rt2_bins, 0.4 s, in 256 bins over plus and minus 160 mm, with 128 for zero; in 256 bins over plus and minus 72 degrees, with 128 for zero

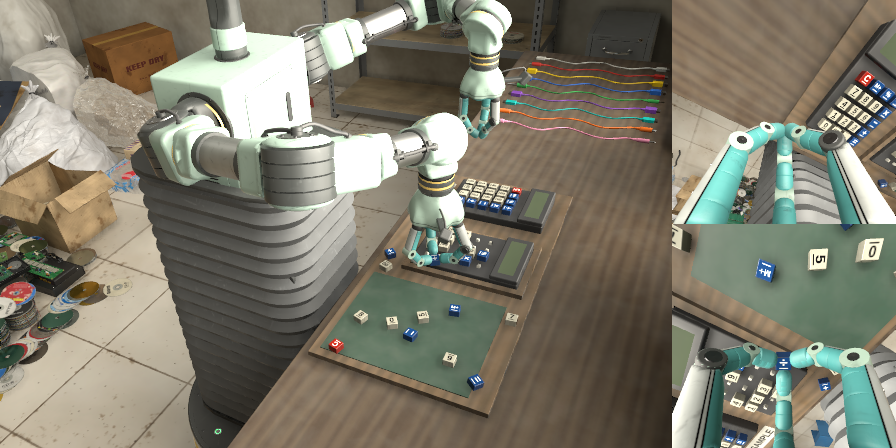R 471 -79 61, 0 0 -100, -100 0 0, 17, tips 0 -17 132, 14 8 133, -14 8 132. L 425 315 122, 0 0 -100, 88 -48 -1, 0, tips 0 9 146, 6 -3 147, -7 -3 146. Base. Camera 769 -891 744, -43 70 -57, 88 47 -8

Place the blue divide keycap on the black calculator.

0 165 153 127 128 129 197 252 128 128 128 128 128 128 128 128 128 128 128 128 128 128 128 254 128 128 128 128 128 128 128 128 128 128 128 128
